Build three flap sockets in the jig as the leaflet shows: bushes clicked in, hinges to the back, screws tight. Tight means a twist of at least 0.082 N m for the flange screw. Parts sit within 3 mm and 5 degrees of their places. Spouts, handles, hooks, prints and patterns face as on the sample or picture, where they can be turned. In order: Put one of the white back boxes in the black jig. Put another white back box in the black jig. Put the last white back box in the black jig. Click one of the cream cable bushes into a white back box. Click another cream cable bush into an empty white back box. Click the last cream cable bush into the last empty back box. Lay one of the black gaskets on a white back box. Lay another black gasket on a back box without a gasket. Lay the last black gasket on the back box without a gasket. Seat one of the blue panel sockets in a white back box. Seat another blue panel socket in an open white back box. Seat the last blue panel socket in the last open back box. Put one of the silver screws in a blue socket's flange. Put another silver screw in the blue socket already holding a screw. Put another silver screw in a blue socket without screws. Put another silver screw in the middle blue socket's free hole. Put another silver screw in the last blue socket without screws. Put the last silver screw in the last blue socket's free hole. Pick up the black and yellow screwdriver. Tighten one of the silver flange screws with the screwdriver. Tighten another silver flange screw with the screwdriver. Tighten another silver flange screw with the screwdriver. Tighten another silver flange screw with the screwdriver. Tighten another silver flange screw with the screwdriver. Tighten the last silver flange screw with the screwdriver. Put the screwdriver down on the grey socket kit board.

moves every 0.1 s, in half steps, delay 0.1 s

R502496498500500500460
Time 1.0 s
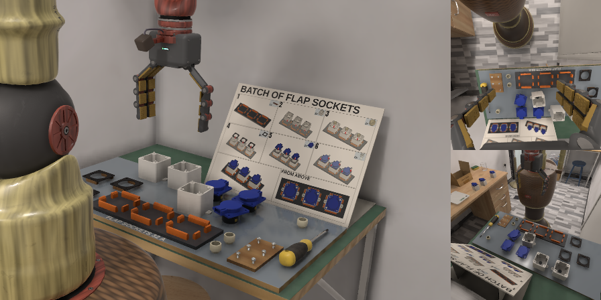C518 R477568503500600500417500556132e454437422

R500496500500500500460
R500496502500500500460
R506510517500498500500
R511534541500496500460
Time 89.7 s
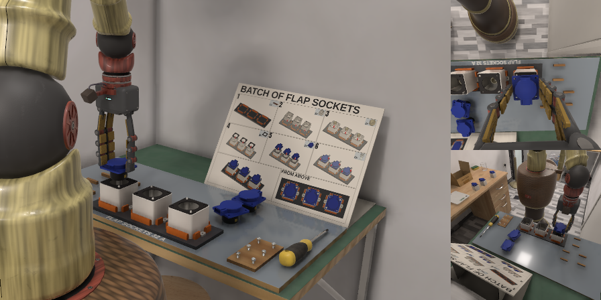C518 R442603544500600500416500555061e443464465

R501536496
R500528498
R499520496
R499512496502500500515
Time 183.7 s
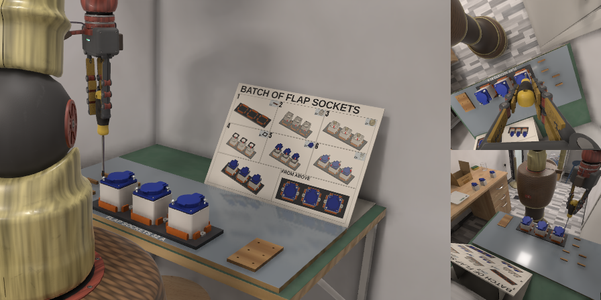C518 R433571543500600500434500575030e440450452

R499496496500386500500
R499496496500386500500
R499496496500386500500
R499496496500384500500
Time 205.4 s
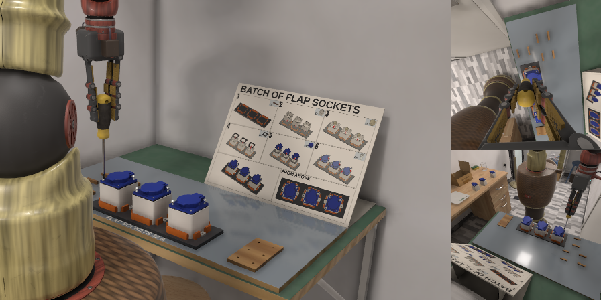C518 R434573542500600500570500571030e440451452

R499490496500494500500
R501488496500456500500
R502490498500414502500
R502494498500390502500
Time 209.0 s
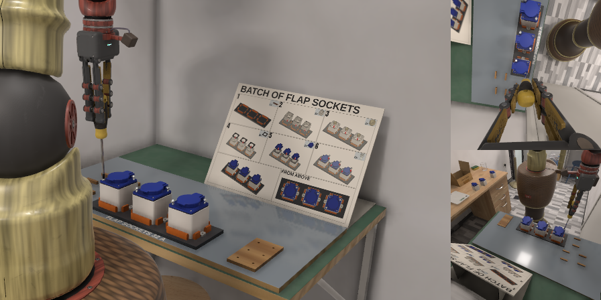C518 R432573543501600500455500411030e440451452

R502502498500618502500
R502502498500618502500
R502502498500618502500
R501502496500618502500
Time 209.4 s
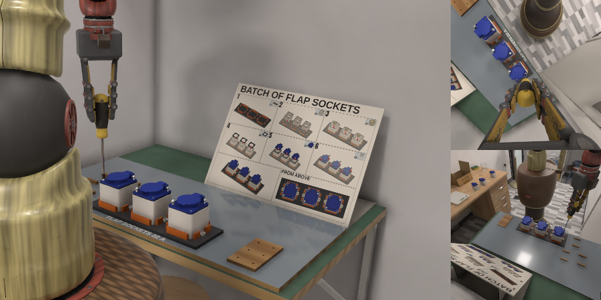C518 R433573543500600500405500470030e440451452

R501502496502618502500
R503502495502618502500
R503502495500618502500
R501502496500620502500
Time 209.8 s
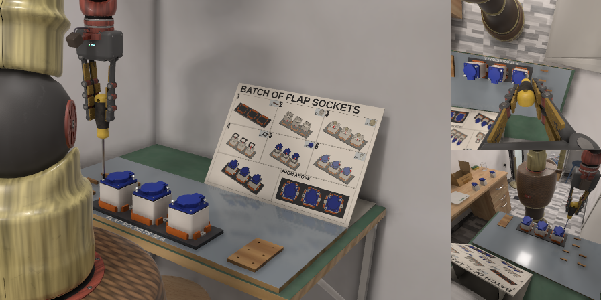C518 R433573543500600500412500548030e440451452

R501502496500620500500
R501502494500620502500
R503502493500612502500
R501502494500576502500
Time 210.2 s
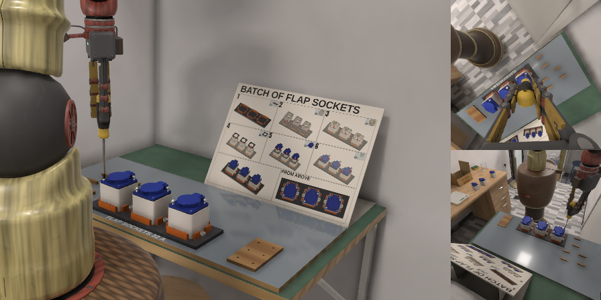C518 R433573543501600500473500596030e440451452

hold
hold
hold
R501502496500496502500
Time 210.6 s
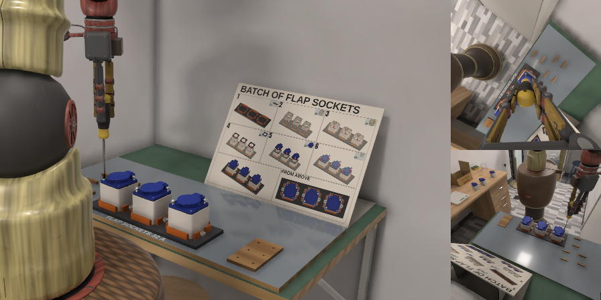C518 R433573543501600500494500600030e440451452

R501500496500488502500
R501488496500488502500
R501476496500492500500
R510462498500490500500
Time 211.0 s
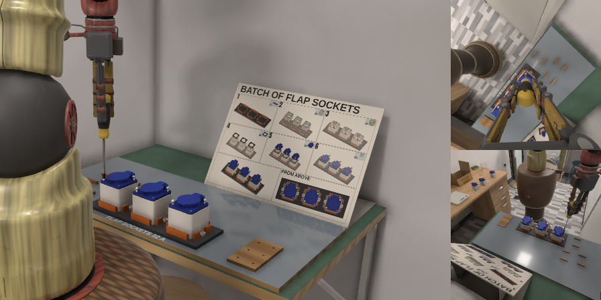C518 R433573543500600500487500599030e440451452

R522458499500484500500
R540464504500476500500
R555474507500470500500
R560484512500466500500
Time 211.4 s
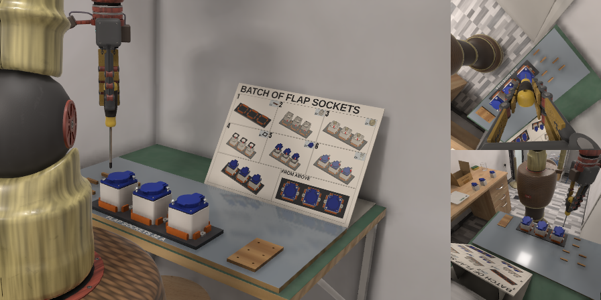C518 R439566544500600500474500597030e442449450

R557488510500468500500
R544490505500476500500
R527492501500478500500
R512494500502450498500
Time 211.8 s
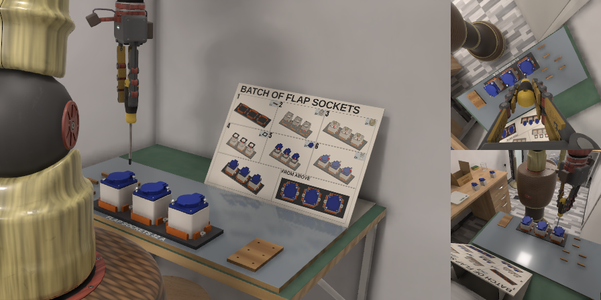C518 R449564546499600500455500590030e446449451

R502496500502416498500
R498496498500396500500
R499496496500390500500
R501496496500390500500
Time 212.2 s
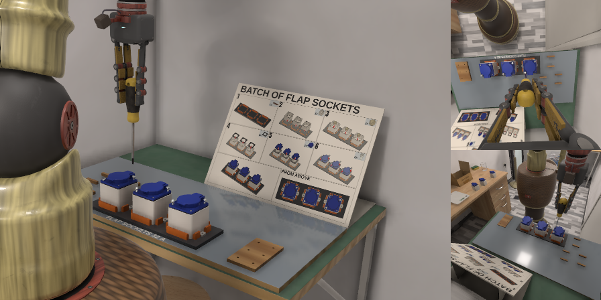C518 R450564546500600500413500550030e447450451

R499496496500390500500
R497496496500390500500
R497496496500390500500
R499496494500390500500
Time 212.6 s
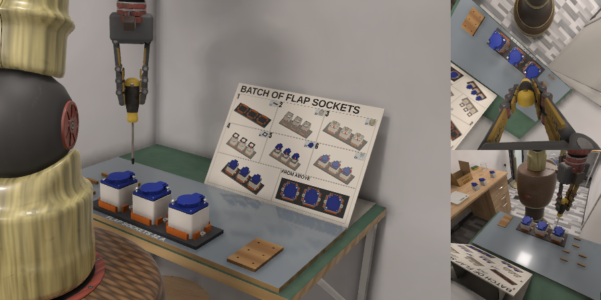C518 R450564546500600500403500475030e447450451

R501496494500390500500
R501496494500390500500
R501496496500390500500
R501494496500390500500
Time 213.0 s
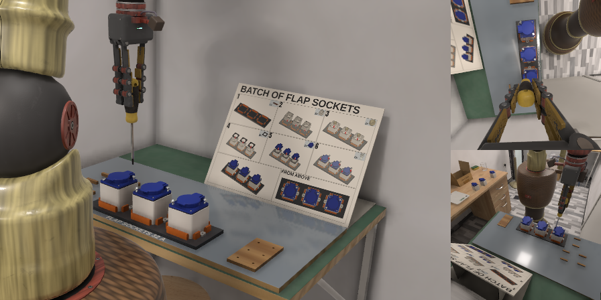C518 R449564546500600500448500415030e447449451

R501496496500390500500
R501496496500390500500
R501496494500398500500
R501494496502434502500
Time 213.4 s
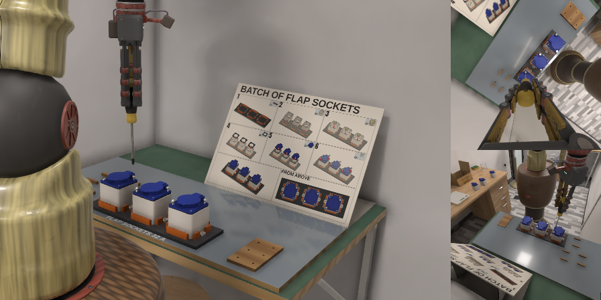C518 R450564546501600500522499402030e446449451

R501496496502472502500
hold
hold
hold
R500500498500510500500
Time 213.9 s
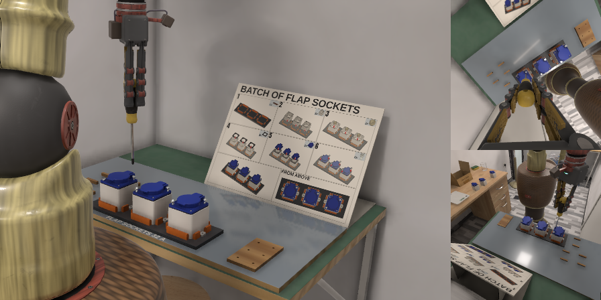C518 R450564545500600500542500409030e447449450

R501506496500520500500
R501512496500528500500
R501514496500532500500
R502514498500534500500
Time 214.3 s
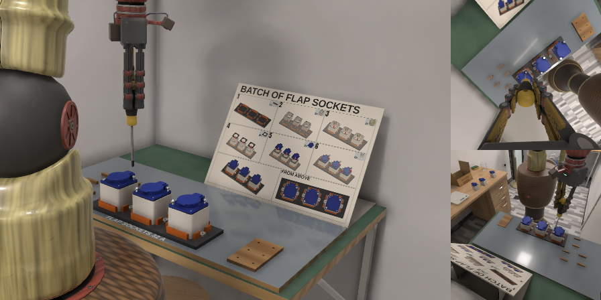C518 R450566545500600500531500405030e447450451

R502514498500536500500
R502512498500534500500
R501512496500530500500
R501512496500518500500
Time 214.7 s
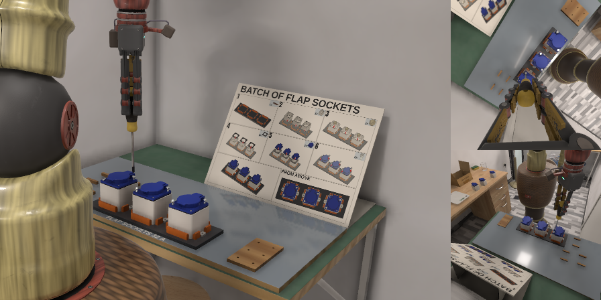C518 R450570546500600500507500400030e447451452

R499512496500516500500
R500506498500546500500
R500504498500586500500
R500504498500608502500
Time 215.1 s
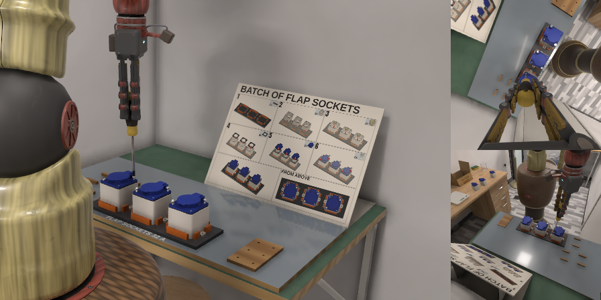C518 R450572546501600500487500401030e447452453

R500502498500614502500
R502502498502614502500
R502502498502614500500
R502502498500614502500
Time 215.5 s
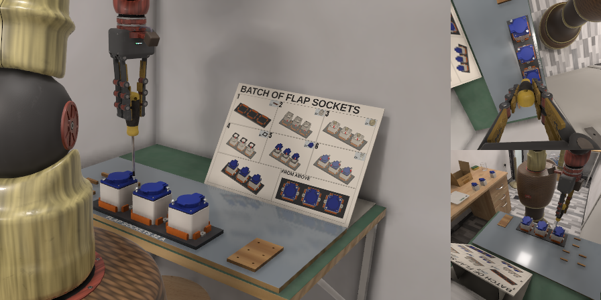C518 R450572546501600500421500439030e447452454

R502502498500616502500
R502502498502616502500
R501502496502614500500
R501502496502614500500
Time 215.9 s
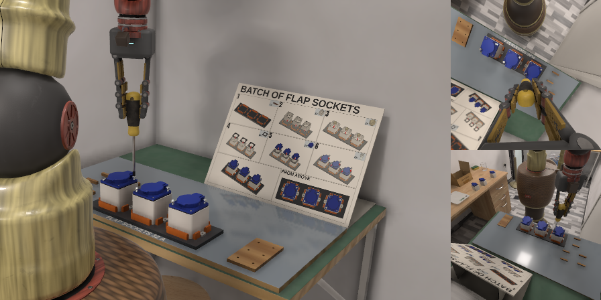C518 R450572546500600500401500514030e447452454

R501502496502614500500
R503502495502616502500
R503502495502616502500
R503502495500614502500
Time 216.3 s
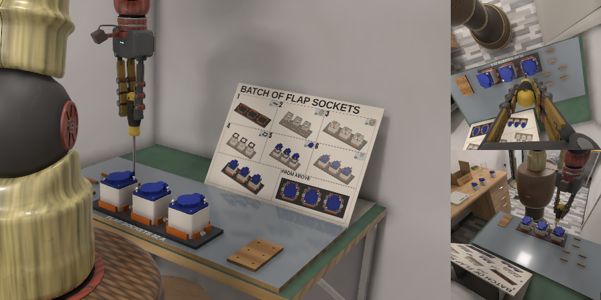C518 R450572546501600500441501581030e447452454

R501502496500614500500
R501502494500614500500
R501502494502616500500
R501502494502616500500
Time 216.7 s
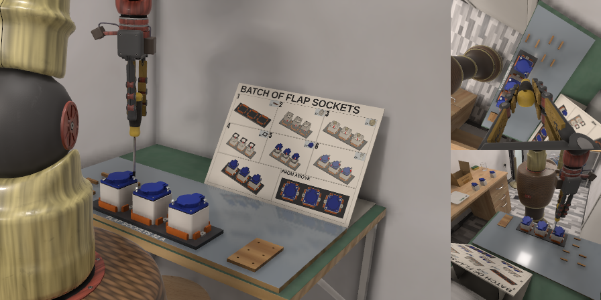C518 R451572546500600499517501598030e447452454

R499502494500608500500
R499502496500570500500
hold
hold
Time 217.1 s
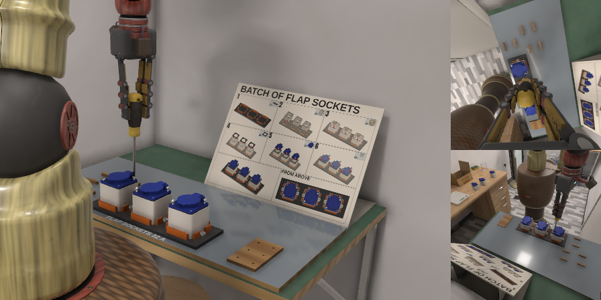C518 R451572546500600500576500564030e447452454

hold
R501496496
R501490496502492500500
R501488496502456500500
R499488496500414500500
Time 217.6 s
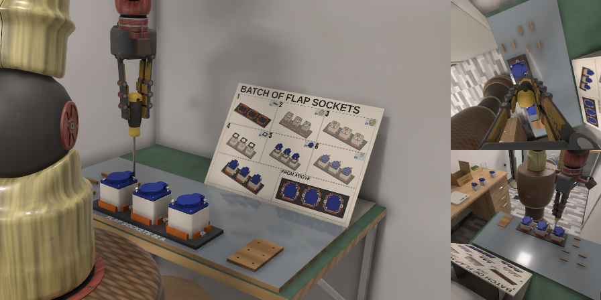C518 R451572546500600500577500564030e447452453

R500494498500390500500
R500496500500386500500
R500496500500386500500
R500496498500386500500
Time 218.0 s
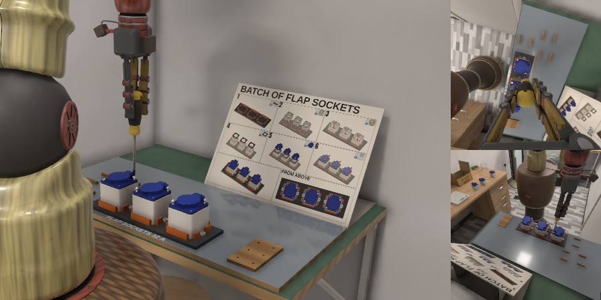C518 R451571546500600500519500598030e447452453

R499496496500384500500
R499496496500384500500
R500494498500386500500
R500496498500386500500
